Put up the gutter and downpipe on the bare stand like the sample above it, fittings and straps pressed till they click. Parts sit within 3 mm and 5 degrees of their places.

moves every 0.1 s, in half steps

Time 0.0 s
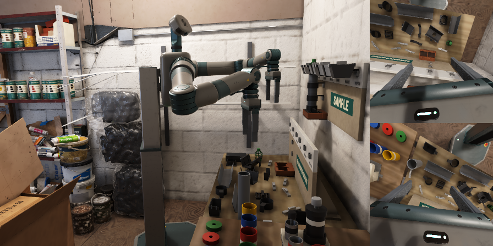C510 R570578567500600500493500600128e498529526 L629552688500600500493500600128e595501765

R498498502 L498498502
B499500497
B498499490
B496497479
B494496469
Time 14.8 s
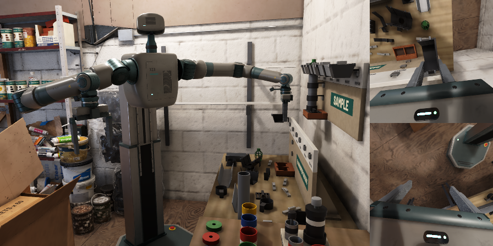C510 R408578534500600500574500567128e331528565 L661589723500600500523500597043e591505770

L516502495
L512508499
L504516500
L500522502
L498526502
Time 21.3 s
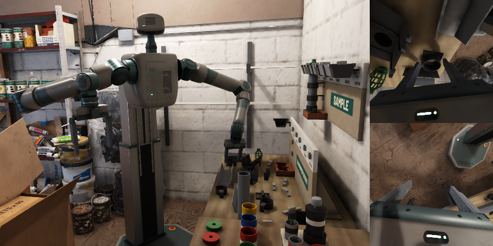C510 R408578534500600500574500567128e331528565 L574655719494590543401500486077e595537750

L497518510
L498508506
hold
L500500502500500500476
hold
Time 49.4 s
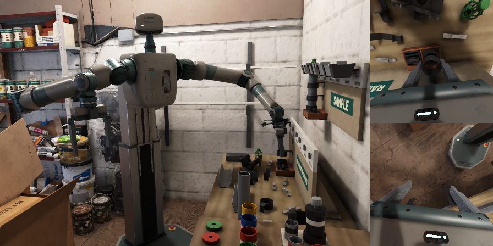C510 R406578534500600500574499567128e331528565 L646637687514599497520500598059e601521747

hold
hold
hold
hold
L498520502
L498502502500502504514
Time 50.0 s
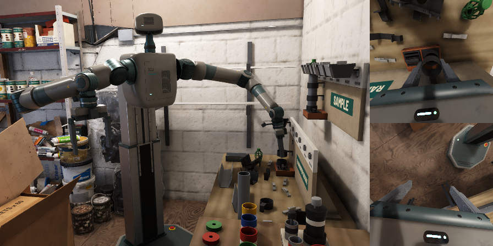C510 R407578534500600500574500567128e331528565 L646637687515599497520500598058e601521747

L498498502
hold
hold
L492488504
L492474502
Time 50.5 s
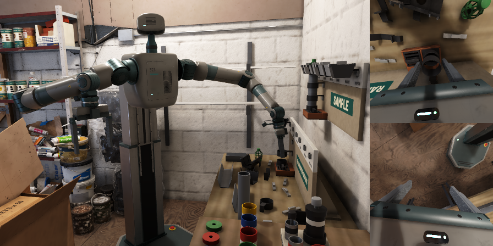C510 R408578534500600500574500567128e331529566 L646637687513599496521501598072e601520748

L494458500
L490444493
L483444483
L474456465
L467474444e511494475
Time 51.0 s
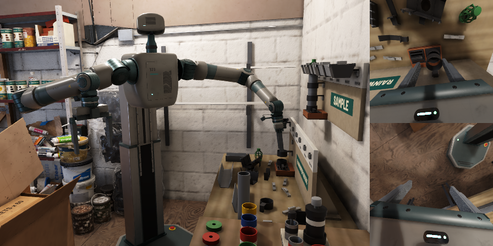C510 R408578534500600500574500567128e331528566 L643627684513599496521501598072e600516752

L464488430
L462496422500500502506
L461502416
L457504410
L450506397
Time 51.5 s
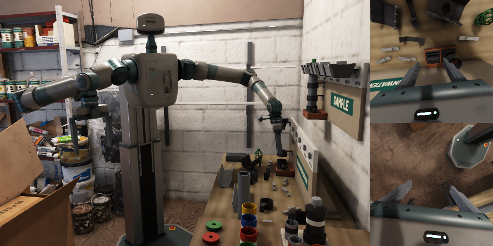C510 R408578534500600500574500567128e331528566 L636626668512599496521501598078e604519740

L444508385498498500500
L441510377496492500500
L441512375494482504500e512526398
L441512375488464507500
L441510373481448511500
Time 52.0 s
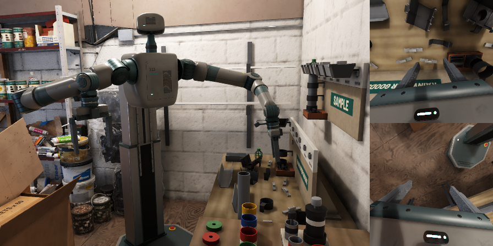C510 R408578534500600500574500567128e331528566 L622628639511599494510505599078e607525719

L439510372479436517500
L439510370477428521500
L439510370475420525500
L437510370476416527500
L437510372478416531500e480544425
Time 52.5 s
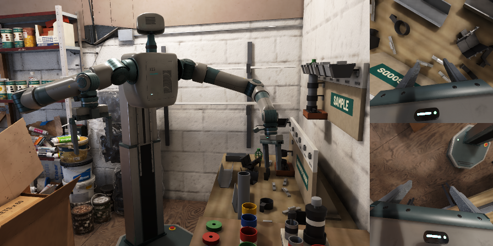C510 R408578534500600500574500567128e331528566 L609631609502598481453518587078e604535702

L439512370478418533500
L441518375480422533500
L441524377484426533500
L444538385486436531500
L452550395490448528500
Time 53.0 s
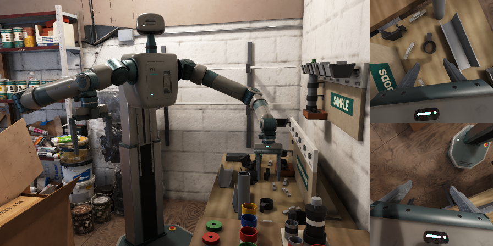C510 R407578534500600500574500567128e331529566 L595636580492594467410507542078e597546684

L468556426493464520500
L482552455495480510500
L495534486
L498514498
hold
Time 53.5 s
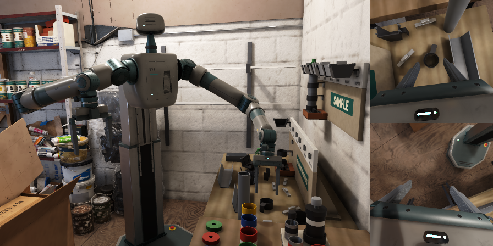C510 R408578534500600500574500567128e331529566 L590646570490592463404500526078e590554675

L500500504498500500500
hold
L500498502
hold
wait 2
L502496502
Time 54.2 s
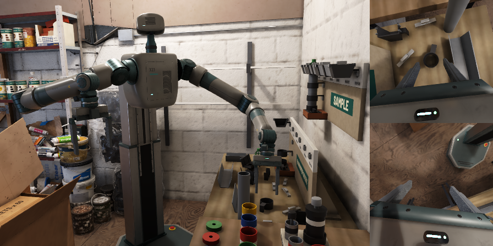C510 R407578534500600500574500567128e331529566 L590646570490592462404500526078e590554675

hold
hold
hold
L500518496
L499536490
L495548484
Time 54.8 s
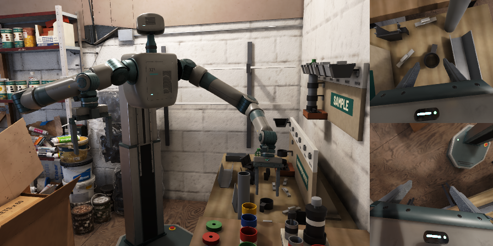C510 R407578534500600500574500567128e331529566 L591649569490592462404500526078e588555673

L495548482
L495542484
L497534490
L498518496
hold
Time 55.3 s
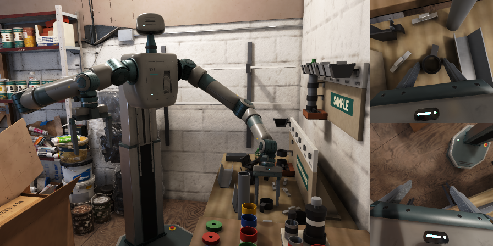C510 R407578534500600500574500567128e331529566 L590658565489592462404500526078e582560667

hold
L500498502500500500473
hold
hold
hold
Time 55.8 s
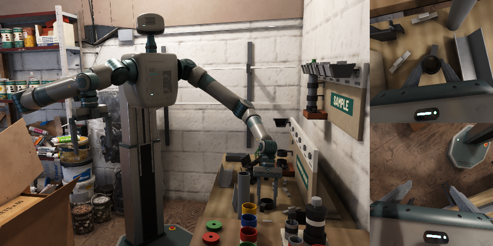C510 R407578534500600500574500567128e331529566 L590658565489592462404500526058e582560667

hold
L502498502500500500492
hold
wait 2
L503476514500498500500
L508456531502496500500
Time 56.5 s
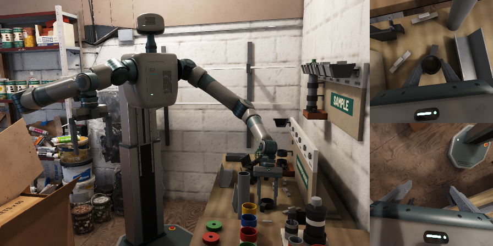C510 R407578534500600500574500567128e331529566 L590657565489592462403500526058e583560667

L523438559504486500500
L533436588508476502500
L544440611512464505500
L550444619514456507500
L553448623514450507500
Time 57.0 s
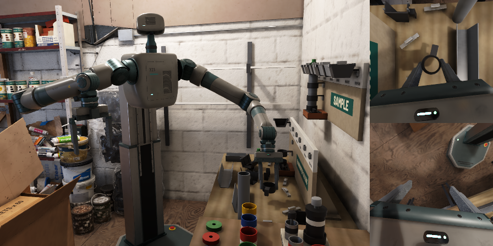C510 R408578534500600500574500567128e331529566 L598644584496594467400498506058e595551687

L553450625514444505500
L553452625514440503500e531458594
L555452625514436501500
L555452625512432501500
L555452627510430499500
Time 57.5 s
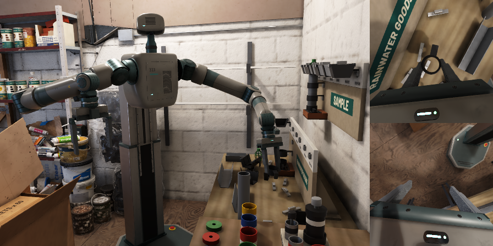C510 R407578534500600500574500567128e331529566 L610633612508597477409497459058e602542709

L555452627508428496500
L555452627506428494500
L555452625504428494500
L555452625502430492500
L555452625501432490500e496458580
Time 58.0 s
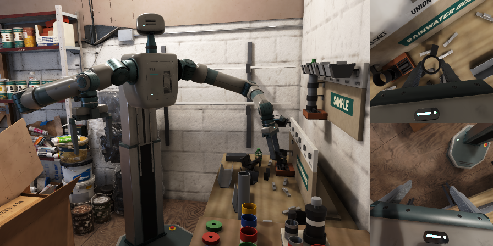C510 R408578534500600500574500567128e331529566 L623622640521597489445502417058e603535730

L555450625499434488500
L553450623497438488500
L551452621497442488500
L550454619497448488500
L548460613497454488500
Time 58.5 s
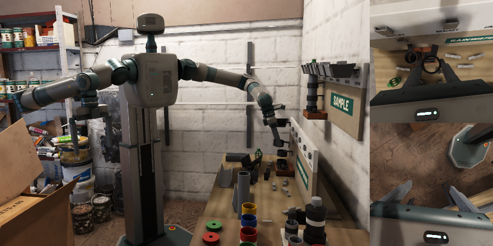C510 R408578534500600500574500567128e331528566 L635612667533594500490503401058e600525748

L544468605495464490500
L541478594496470492500
L532494576496480494500
L523510555498488496500
L512512531
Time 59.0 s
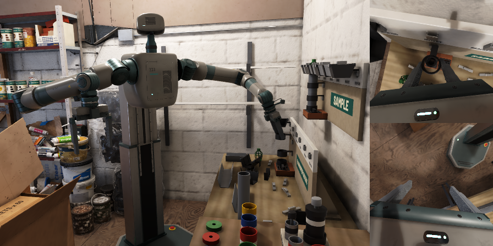C510 R408578534500600500574500567128e331528566 L644608687538592504511500401058e595518761

L503508514500498498500
L500500502
hold
hold
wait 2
L496500500
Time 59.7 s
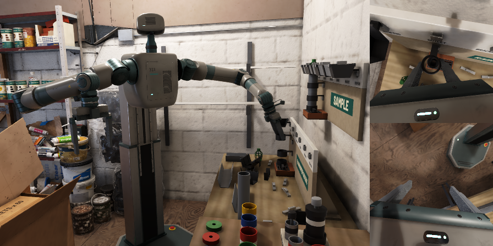C510 R408578534500600500574500567128e331528566 L645610688539592505512500401058e595518761

hold
hold
L498498500
hold
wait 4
L510498499
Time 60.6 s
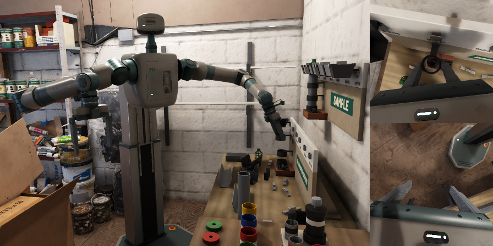C510 R408578534500600500574500567128e331528566 L644610688539592505512500401058e595518761

L520500497498498498500
L520504495
L514510499
L506516500
L500522502
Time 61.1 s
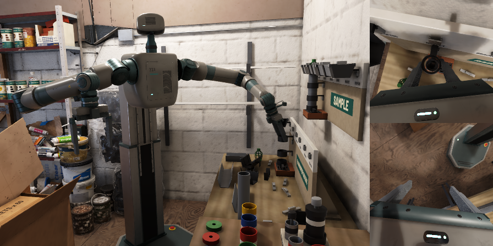C510 R408578534500600500574500567128e331528566 L648612687539592504513499401058e596520760

L500526502
L500530500
L500532500
L500534502e505510486
L500538502
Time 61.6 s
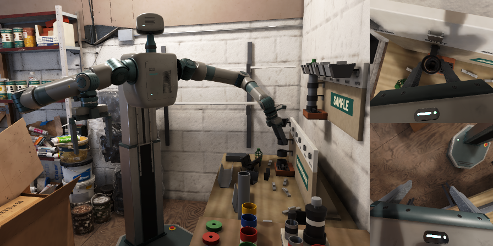C510 R407578534500600500574500567128e331528565 L648617687540591505513499401058e596522758

L500546502
L502548502
hold
hold
hold
hold
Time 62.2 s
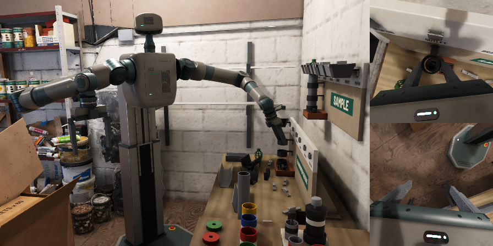C510 R406578534500600500574499567128e331528565 L648617687542591505514499401058e596522757

L498524500
L498504502498502506514
L498500500
L500492502
hold
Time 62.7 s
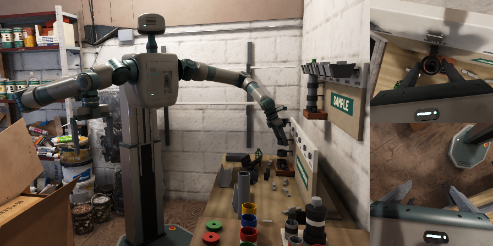C510 R408578534500600500574500567128e331528565 L648618687539592504513499401072e596522758

L490486503
L486474501
L480458497
L469444484502506502500
L458438468506514502500
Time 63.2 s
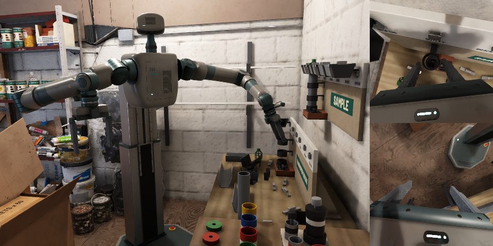C510 R408578534500600500574500567128e331528566 L644611686539592504512499401072e595519760

L443448439512530503500
L433464412518548505500
L426480388524566507500
L425486378528578508500e535530404
L425490374530590508500
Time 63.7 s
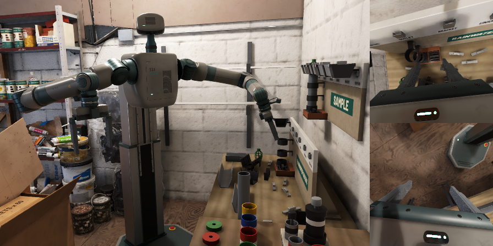C510 R408578534500600500574500567128e331528565 L630603666537593502473513405072e600523748

L425492376532596508500
L424492380532600508500
L426494382530604508500
L430494386530604508500
L432494390528604506500
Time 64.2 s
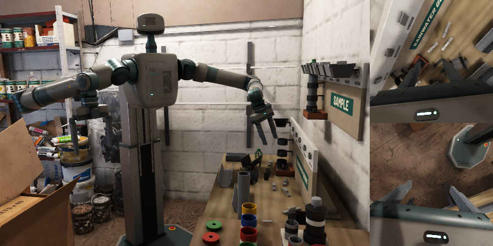C510 R408578534500600500574500567128e331528566 L613602639532595498414528457072e606528723

L434494392528604506500e510494392
L436494394526606503500
L436494396524606503500
L436494396522606503500
L438494396522606501500
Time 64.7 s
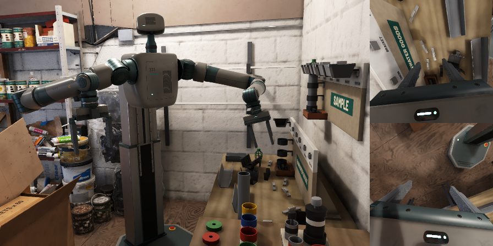C510 R408578534500600500574500567128e331528566 L599601614526596494412526540072e607526699

L438492396520608499500
L436492396520608499500
L434492394518608499500
L434492390516608497500
L432494386514608497500
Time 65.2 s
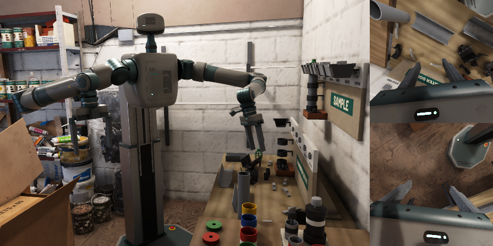C510 R407578534500600500574500567128e331528566 L584600589520597490473515595072e602522674

L430492384514606495500
L426492380512604495500
L425492376510600495500
L425496376508596494500
L427500376506586494500
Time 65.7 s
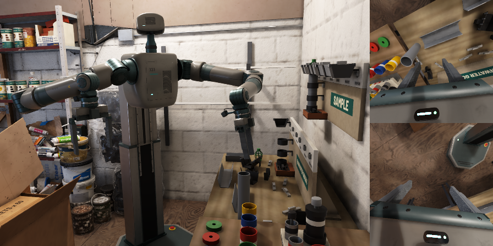C510 R407578534500600500574500567128e331528566 L567599561514598487551504586072e589518648

L432508384504572494500
L449520407502550494500
L469528438500532496500
L486524469
hold
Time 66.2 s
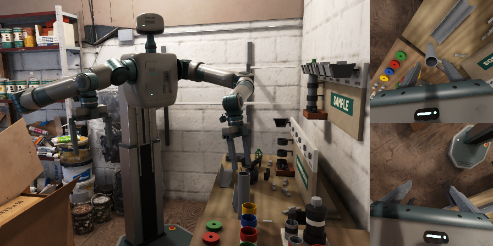C510 R407578534500600500574500567128e331528566 L557603542512598485579500561072e575520632

hold
hold
hold
hold
hold
